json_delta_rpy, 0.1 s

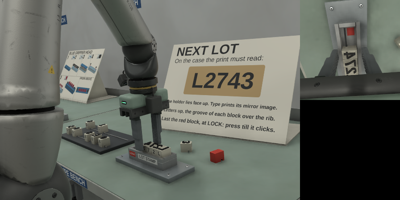R 382 175 908, -1 1 -100, 100 -1 -1, 44. Camera -65 -404 1150, 61 77 -19, 76 -64 -10

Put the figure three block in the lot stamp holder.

{"arm": {"position": {"x": 2.2, "y": -0.3, "z": 9.7}, "rotation": {"roll": 0.0, "pitch": 0.0, "yaw": -1.3}}}
